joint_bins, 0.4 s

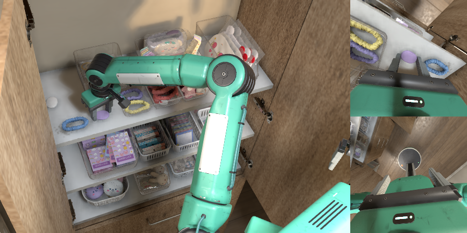R joints 143 25 -88 108 -37 97 -93, 326 -35 256, 0 0 -100, 0 -100 0, 110. L joints 128 7 106 100 56 63 -32, 395 681 13, 4 9 -100, -89 46 0, 44. Torso joints 841. Camera -344 229 1090, 60 17 -78, 37 -92 9

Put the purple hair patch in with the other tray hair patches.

128 128 128 128 128 128 128 255 129 127 126 128 127 130 129 71 128
